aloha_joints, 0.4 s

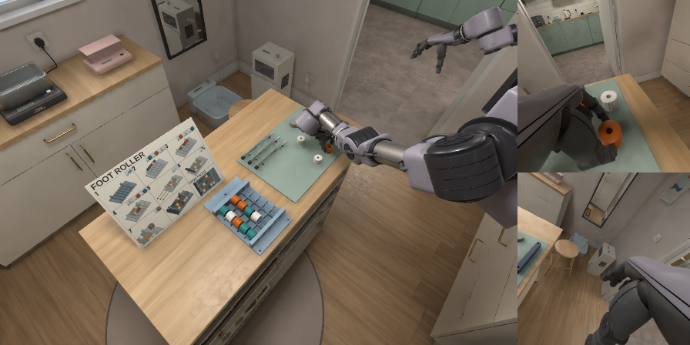R joints -30 114 127 40 -34 81, 487 -386 1201, 0 0 -100, 100 0 0, 96, tips 15 -12 123, 26 105 124, 5 106 125, -16 106 122, -40 102 103. L joints 41 -15 32 30 -72 -57, 525 -8 881, -36 -12 -93, -42 90 5, 17, tips 14 -23 124, 22 -68 125, 5 -43 68, -11 -40 60, -27 -38 55. Torso joints 781. Base. Camera -32 679 1837, 50 -29 -81, -50 -86 0
[0.719, -0.253, 0.559, 0.526, -1.254, -0.990, 0.18, 0.014, -0.023, 0.124, 0.022, -0.068, 0.125, 0.005, -0.043, 0.068, -0.011, -0.040, 0.060, -0.027, -0.038, 0.055, -0.528, 1.988, 2.210, 0.693, -0.585, 1.413, 1.00, 0.015, -0.012, 0.123, 0.026, 0.105, 0.124, 0.005, 0.106, 0.125, -0.016, 0.106, 0.122, -0.040, 0.102, 0.103, 0.781, 0.000, 0.000, 0.000]

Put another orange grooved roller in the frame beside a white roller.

[0.685, -0.258, 0.651, 0.508, -1.305, -0.960, 0.03, 0.016, -0.033, 0.122, 0.021, -0.059, 0.123, 0.005, -0.043, 0.065, -0.011, -0.041, 0.058, -0.027, -0.038, 0.053, -0.528, 1.988, 2.210, 0.694, -0.585, 1.412, 1.00, 0.015, -0.012, 0.123, 0.026, 0.105, 0.124, 0.005, 0.106, 0.125, -0.016, 0.106, 0.122, -0.040, 0.102, 0.103, 0.781, 0.000, 0.000, 0.000]
